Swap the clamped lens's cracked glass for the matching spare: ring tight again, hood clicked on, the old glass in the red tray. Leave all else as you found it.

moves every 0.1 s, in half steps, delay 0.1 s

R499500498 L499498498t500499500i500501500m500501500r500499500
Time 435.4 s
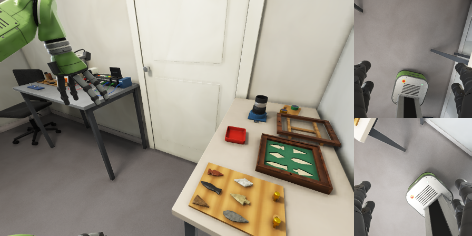C529 R464568262509599512514511402126t518426647i518574647m482574647r482426647e416541200 L419547376512599505592491463126t518574647i518426647m482426647r482574647e372511312

R493498510t500506500i500494500m500494500r500506500 L498500508t500494500i500506500m500506500r500494500
R482496530502498499500t500512500i500489500m500489500r500511500 L496502520502500499500t500488500i500512500m500512500r500488500
R472494556509490499500t500511500i500489500m500489500r500511500 L490506526506500500500t500489500i500511500m500511500r500489500
R461496578515480498500t500509499i500490499m500490499r500510499 L485506523509500499500t500491500i500511500m500511500r500489500
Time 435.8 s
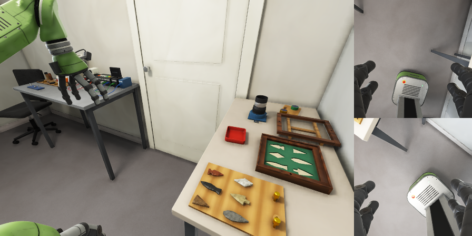C529 R462568267510599513515511402113t518435647i518565647m482565647r482435647e417541201 L419547379512599506592491463113t518565647i518436647m482436647r482565647e373511313

R454494588521474498500t500506500i500489500m500489500r500511500 L478508512509500499500t500494500i500511500m500511500r500489500
R453492590526472497500t500505500i500489500m500489500r500511500 L471506499511498499500t500495500i500511500m500511500r500489500
R453492590526470496500t500505500i500488500m500488500r500512500e513524519 L464506489513498500500t500495500i500511500m500511500r500489500e477536472
R453492590527470494500t500507500i500489500m500489500r500511500e508504509 L460504479513500500500t500493500i500511500m500511500r500489500e475546467
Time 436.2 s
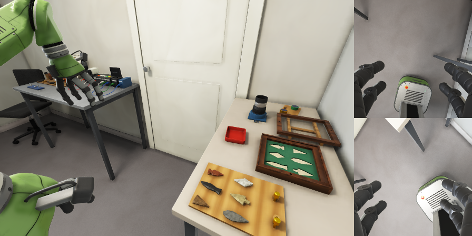C529 R452567288508595531535526410089t518445647i518550647m482550647r482450647e424548207 L413549381513598514593494463089t518555647i518450647m482450647r482550647e369517310

R452494590528470492500t500508500i500496500m500496500r500504500 L455504469515500498500t500492500i500511500m500511500r500489500
R453492590528472490500t500508500i500495500m500495500r500505500 L452504464517498499500t500492500i500511500m500511500r500488500
R455494591528472490500t500509500 L448506457519498500500t500491500i500512500m500512500r500488500
R455494591528472490500t500501500i500491499m500491499r500509499 L444506451521498500500t500491500i500505500m500505500r500495500
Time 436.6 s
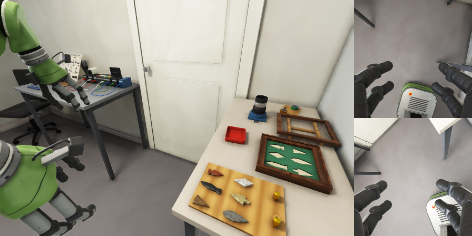C529 R443566305506588546552537423074t518454647i518543647m482543647r482457647e426550210 L405550375513596525593496463068t518546647i518462647m482462647r482538647e364524302

R455494591529474488500t500514499i500473495m500473495r500527495 L448506453517500499500t500492500i500505500m500505500r500495500
R456492589526478489500t500502500i500501500m500501500r500499500 L459502462511500499500t500490500
R462494576519484491500 L475502478t500495499i500510498m500510498r500490498
R472496558512490495500 L490502491t500483496i500526492m500526492r500474492
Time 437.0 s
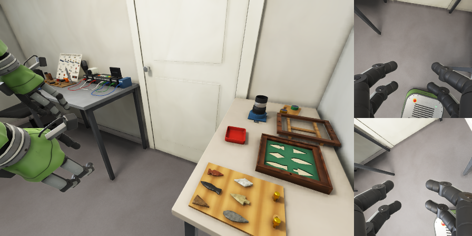C529 R433564325503578562568544441060t518460647i518536646m482536646r482464646e427554220 L395551367514592535593500463048t518534647i518470647m482470647r482530647e354531286

R484498533 Lt500497499i500503499m500503499r500498499
R494498513 Lt500501501i500491502m500491502r500509502
hold
hold
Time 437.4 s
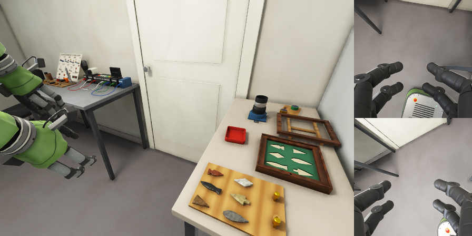C529 R431564330502577564569545444067t518459647i518541647m482541647r482459647e427554223 L395551367514593535593500463042t518530646i518472646m482472646r482528646e354531286

hold
hold
R501500498 Lr500501500
hold
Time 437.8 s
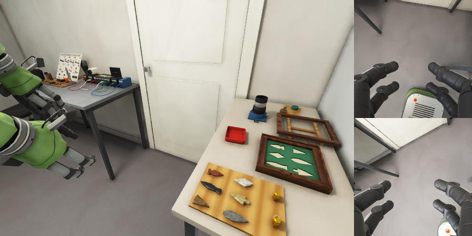C529 R431564330502576564569545444067t518459647i518541647m482541647r482459647e427554223 L395551367514593535593500463045t518531647i518469646m482469646r482530646e354531286

R501498496
hold
hold
hold
hold
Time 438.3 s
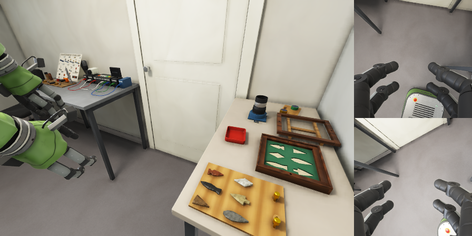C529 R431564330502576564569545444067t518459647i518541647m482541647r482459647e427554223 L395551367514593535593500463045t518531647i518469646m482469646r482531646e354531286

B502502498
B506504496
B511508492
B515511489
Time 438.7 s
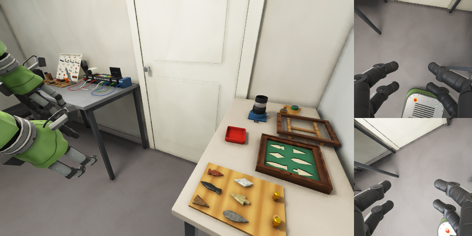C529 R432564331503576565569545443067t518459647i518541647m482541647r482459647e427554224 L396551368514593535593500462045t518531647i518469646m482469646r482531646e355531288

B520514486
R499502504 B524516484
B528519481
B531522477
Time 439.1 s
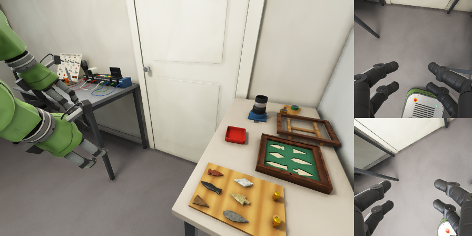C529 R436564339505576564566545441067t518459647i518541647m482541647r482459647e427554231 L402551378516593534591500459045t518531647i518469646m482469646r482531646e357531298

B535525475
B539527472
B543529470
B546531467
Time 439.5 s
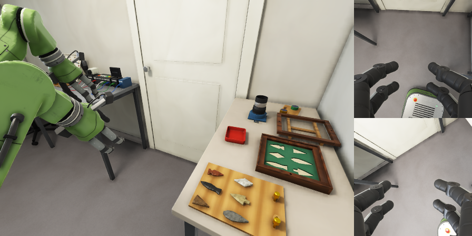C529 R446564354511576564561545435067t518459647i518541647m482541647r482459647e428554249 L416551395519593533587500451045t518531647i518469646m482469646r482531646e365531321

B550533465
B552535463
B555537462
B557539460
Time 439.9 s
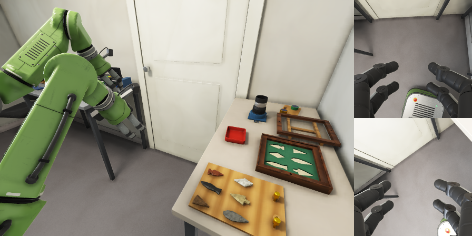C529 R459564369517576562555545430067t518459647i518541647m482541647r482459647e430554263 L432551413521593531582500443045t518531647i518469646m482469646r482531646e373531341

B559540459
B561541457
B563541456
B564542455
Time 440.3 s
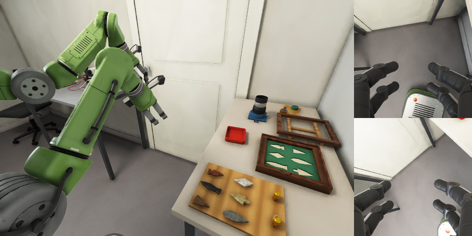C529 R477564388524576560546545424067t518459647i518541647m482541647r482459647e436554286 L456551435525593528575500434045t518531647i518469646m482469646r482531646e388531369

B565543454
B565544454
B566544454
B566543454
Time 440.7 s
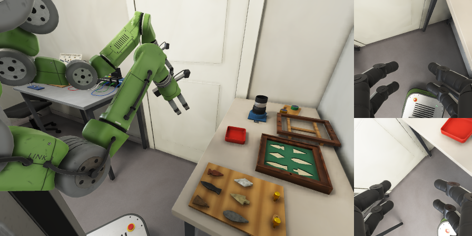C529 R503564407532577556534545418067t518459647i518541647m482541647r482459647e448554315 L489551457529593524564500423045t518531647i518469646m482469646r482531646e415531405

B566543454
B565543454
B564543455
B563542456
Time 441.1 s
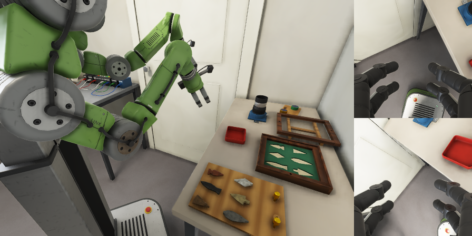C529 R525564420539577551525545414067t518459647i518541647m482541647r482459647e458554331 L516551470531593520555500416045t518531647i518469646m482469646r482531646e434531425

B562541457
B560540458
B558539460
B555537461
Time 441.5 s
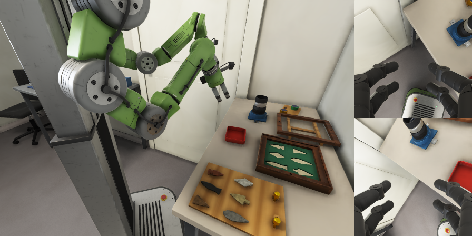C529 R549564430545577546514545412067t518459647i518541647m482541647r482459647e473554351 L547551482533593516544500410045t518531647i518469646m482469646r482531646e460531446

B552535463
B549533465
B547532467
B544530469
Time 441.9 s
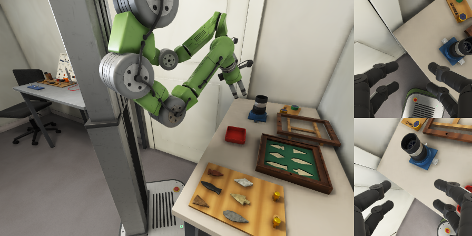C529 R571564436549577541504545411067t518459647i518541647m482541647r482459647e487554366 L575551488535593513535500406045t518531647i518469646m482469646r482531646e484531462

B540527472
B536525474
B533523477
B529520480
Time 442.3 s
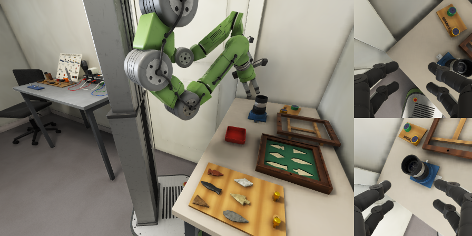C529 R590564440553577537497545411067t518459647i518541647m482541647r482459647e501554379 L598551491536593510526500404045t518531647i518469646m482469646r482531646e509531475

B524517483
B520514485
B516511488
B512508492
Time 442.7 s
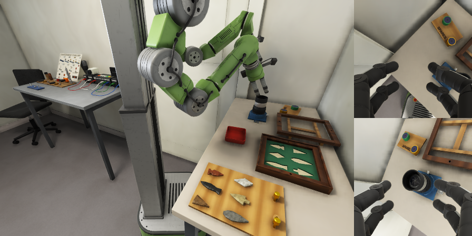C529 R599564441554577534493545411067t518459647i518541647m482541647r482459647e508554383 L610551491536593508522500402045t518531647i518469646m482469646r482531646e520531479

B507505495
hold
hold
hold
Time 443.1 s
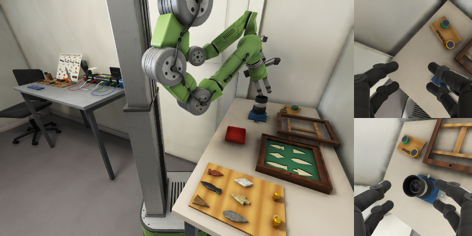C529 R601564441555577534492545411067t518459647i518541647m482541647r482459647e510554384 L612551491536593508521500402045t518531647i518469646m482469646r482531646e522531480

R506504508495500509500
R516512517490500518500
R522514524484500524500
R521514521480500530500
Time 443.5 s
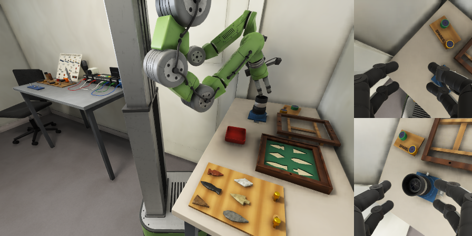C529 R603566443548582530489540409067t518459647i518541647m482541647r482459647e514553387 L611551491537593508521500402045t518531647i518469646m482469646r482531646e522531480

R517512520480500531500
R513512519482500532500
R512514516482500532500
R512516514482500532500
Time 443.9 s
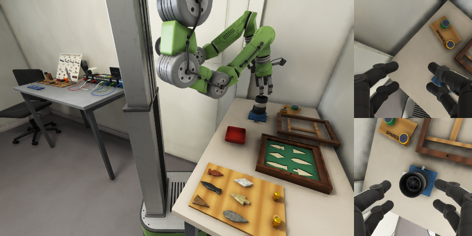C529 R606569447528594518481524405067t518459647i518541647m482541647r482459647e528545397 L612551491537593508521500402045t518531647i518469646m482469646r482531646e522531480

R512520514482500532500
R512522514482500530500
R509526511484500526500
R508532509488500519500
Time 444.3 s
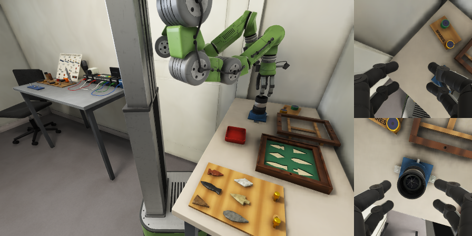C529 R609575450504600503478504403067t518459647i518541647m482541647r482459647e544532407 L612551491537593508521500402045t518531647i518469646m482469646r482531646e522531480

R503536505
R499536502499500502500
R498532499
R498528499
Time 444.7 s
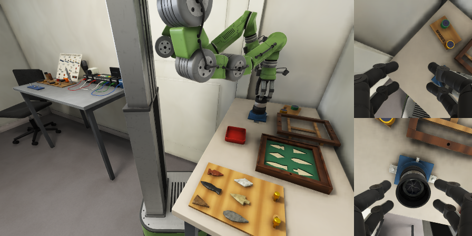C529 R609581451500600500478500403067t518459647i518541647m482541647r482459647e546533409 L612551491537593508521500402045t518531647i518469646m482469646r482531646e522531480

R499516498
hold
hold
hold
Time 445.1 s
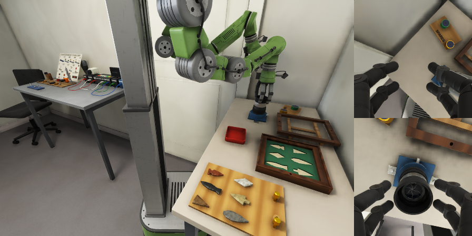C529 R610584451500600501478501403067t518459647i518541647m482541647r482459647e546534409 L612551491536593508521500402045t518531647i518469646m482469646r482531646e522531480

Rt500503500i500497500m500497500r500503500
Rt500508500i500492500m500492500r500508500
R497498497t500512500i500488500m500488500r500512500
Rt500512500i500488500m500488500r500512500
Rt500505499i500493499m500493499r500507499
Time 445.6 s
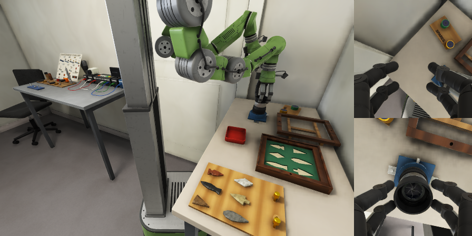C529 R609584451500600501478501403052t518466647i518534647m482534647r482466647e546535409 L612551491537593508521500402045t518531647i518469646m482469646r482531646e522531480

Rt500516495i500477493m500477493r500523493
Rt500529488i500460482m500460482r500540482
Rt500536484i500452475m500452475r500548475
hold
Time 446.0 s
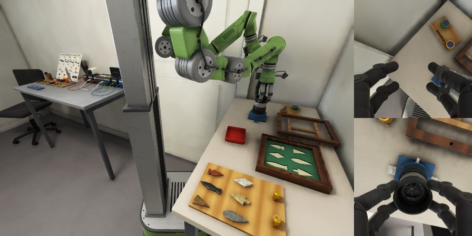C529 R609585451500600501478501403042t519471646i518529646m482529646r482471646e546535409 L612551491536593508521500402045t518531647i518469646m482469646r482531646e522531480

R499492498t499533485
R499488498
R498484499
R498478499
R498474499
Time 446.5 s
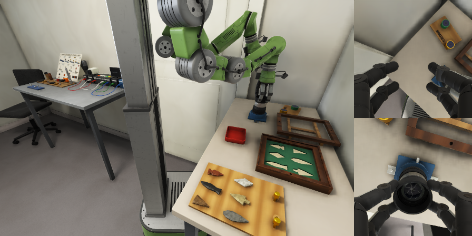C529 R609584451500600501478501402041t520472645i518529646m482529646r482472646e546535409 L612551491536593508521500402045t518531647i518469646m482469646r482531646e522531480

R495484496
R497486497
R501484498
R501484498
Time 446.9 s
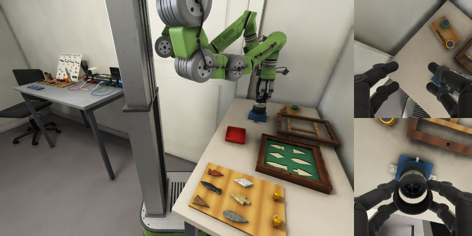C529 R609579451500600501478501403041t520472645i518529646m482528646r482471646e546532409 L612551491537593508521500402045t518531647i518469646m482469646r482531646e522531480

R499484498
hold
hold
R496498499
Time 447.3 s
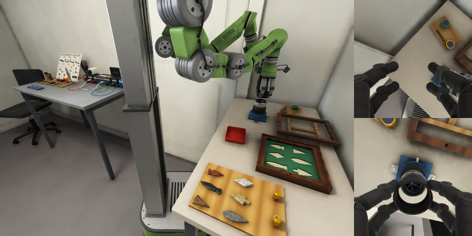C529 R610577451500600501478501403041t520472645i518529646m482528646r482471646e546531409 L612551491536593508521500402045t518531647i518469646m482469646r482531646e522531480

hold
R495498496
R482500484500504500500
R467500471500508500500
R454504459500518500500
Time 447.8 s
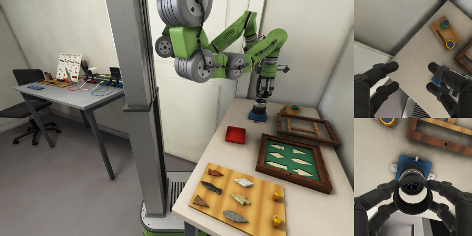C529 R608577450500600501477501403041t520472645i518529646m482528646r482471646e545532408 L612551491536593508521500402045t518531647i518469646m482469646r482531646e522531480

R447508454500526500500
R446518452500530500500
R450526453499532502500
R450538453498534501500i501454476m501454476r501546476
